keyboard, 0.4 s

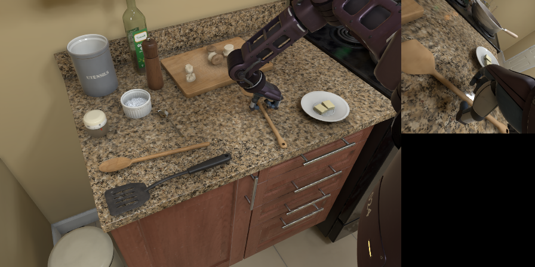R 175 629 706, -2 100 -1, 97 2 24, 23, tips 13 15 91, 14 64 91, 5 37 62, -8 34 55, -18 33 50. Camera 647, -2 72 70, 100 3 0

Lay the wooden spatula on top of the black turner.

> d2 f11 x8 thumb 1 6 0 index 0 -5 1
